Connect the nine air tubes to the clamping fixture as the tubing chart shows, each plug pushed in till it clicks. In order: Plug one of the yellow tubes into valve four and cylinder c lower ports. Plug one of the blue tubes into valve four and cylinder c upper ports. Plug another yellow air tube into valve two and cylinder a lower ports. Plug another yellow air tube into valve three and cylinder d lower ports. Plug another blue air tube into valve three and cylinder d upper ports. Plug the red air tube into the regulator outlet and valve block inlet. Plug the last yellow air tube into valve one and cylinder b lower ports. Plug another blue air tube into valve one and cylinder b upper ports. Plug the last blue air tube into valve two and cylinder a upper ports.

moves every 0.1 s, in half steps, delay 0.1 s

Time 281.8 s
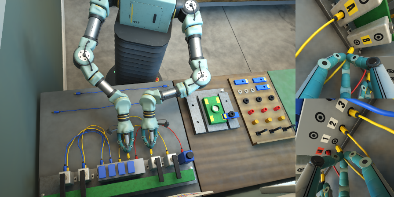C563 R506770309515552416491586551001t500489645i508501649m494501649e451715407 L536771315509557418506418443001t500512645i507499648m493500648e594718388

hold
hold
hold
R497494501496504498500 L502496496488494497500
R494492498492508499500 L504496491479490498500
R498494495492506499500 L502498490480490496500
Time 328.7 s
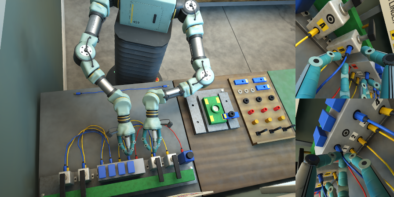C563 R507757303516553416490585552006t500482644i506504650m493501649e453705404 L537756308505543410502410457037t500546647i515491647m485492647e597717388

Rt500488502m496503500
Rt500487503i504502500m496503500
Rt500486503i504502500m496503500
Rt500487502i504502500m496503500
Rt500488501i504503500m496502500
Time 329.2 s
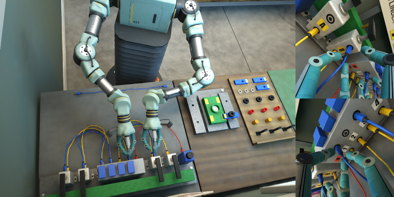C563 R507757303516553416490585552024t500467646i511506649m488507649e453705404 L537757308505543410502410457038t500547647i515491647m485492647e597717388

Rt500491500i504503500m496502500
Ri504503500m496502500
Ri503501499m498501499
Ri501500499
Ri499499498m501500498
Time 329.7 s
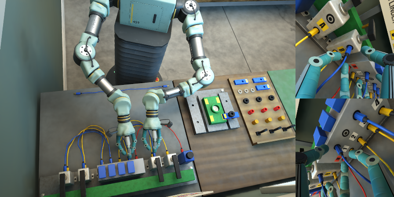C563 R507757303516553416490585552041t500453647i517510649m483510649e453705404 L537756308505543410502410457038t500547647i515491647m485492647e597717388

R497486512503502499500i498499498m502499498 L499486513504498502500
R494466526509506499500 L497466527510494502500
R483446541518512499500 L499444543519488506500
R473434554526520496500 L502434557526482511500e499456491
R463438563531526493500 L507436566531476515500e493458491
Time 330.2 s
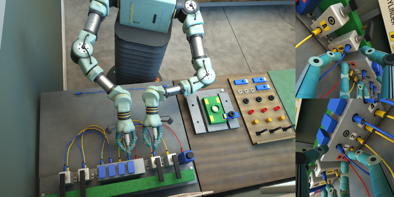C563 R505752307513557419493582557038t500453647i515508647m485509647e451700404 L537752313508549413506413452038t500547647i515491647m485492647e598715388

R456448564534530492500 L511448567532472518500e490462492
R452462562534532490500 L515460567532468518500e490470494
R447472560532534490500 L517472568531468519500e492470494
R446482562531534489500 L519480569529466519500e500464496
R443486563529536488500e477458514 L520486571528466520500e503464497
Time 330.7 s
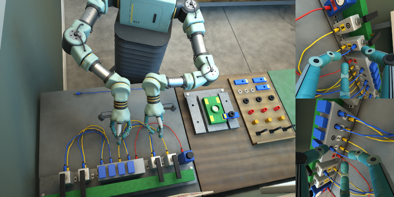C563 R495743320501574433512567574038t500453647i515508647m485509647e445686406 L540743327517568429528427437038t500547647i515491647m485492647e598707387

R442492567529536488500 L520490576528464520500
R440494570529538488500 L522494578526464520500
R440500572527538487500 L523498581526464520500
R438504576527538487500 L524504584525462519500
R437508578525538487500 L522506587524462521500
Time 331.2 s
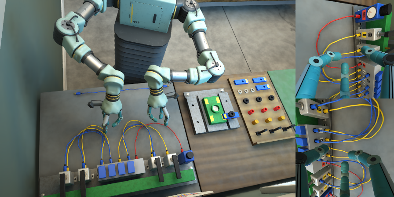C563 R483743334492586450538549578038t500453647i515508647m485509647e438677410 L544743342521583448554446436038t500547647i515491647m485492647e600698387

R436508582524538488500 L521510591524462521500
R435512583524538488500 L522510594524462521500
R436512586524538488500 L521512595524460521500
R434516590522540488500 L523516596523460518500
R436518592522540488500 L522518598520460519500e532498511
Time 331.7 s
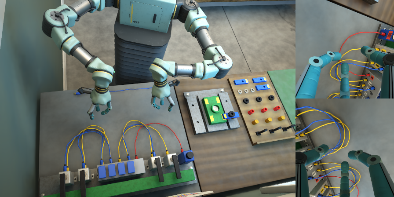C563 R469746351489594468562531572038t500453647i515508647m485509647e427673417 L549746362519593468577465447038t500547647i515491647m485492647e606690388

R436520592521540487500 L521522600520460519500
R436524592521540487500 L520524602518460518500
R437526593520542489500e447498545 L520526602518458518500
R440528592520542489500e448500546 L519526601517458516500
R443530591517544490500 L518530598517456516500
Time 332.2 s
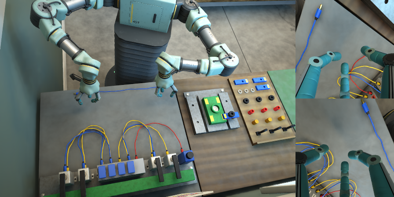C563 R456751370491598485583516553038t500453647i515508647m485509647e415672426 L553751383513598485593483469038t500547647i515491647m485492647e614689391

R446532588515544489500 L516534596515456515500
R452536580513544490500 L516538587514456514500
R458538569512544492500 L513540577510456513500
R469538554509540495500 L510538558509458510500
R481532535506534496500 L506532537506466507500
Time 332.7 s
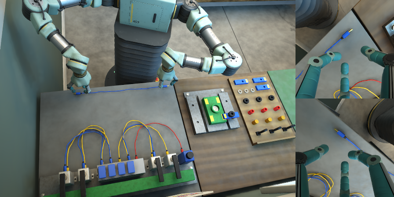C563 R445759387496600497597505525038t500453647i515508647m485509647e404674437 L556759401505600497600495499038t500547647i515491647m485492647e621693394

R492522520503524499500 L502524520503476503500
hold
R501504503 L500504504
hold
hold
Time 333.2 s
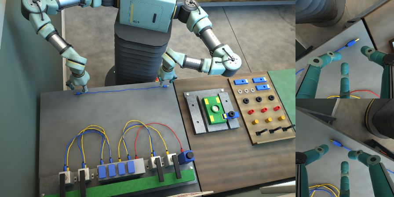C563 R444763390496600499599504512038t500453647i515508647m485509647e402676439 L556763405503600500599497512038t500547647i515491647m485492647e623696395

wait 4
R502496501
hold
hold
R502520501500498500500 L500522506
R501542503 L501544509e499548502
R501556503 L500560511
R502554501500498500500 L501558509
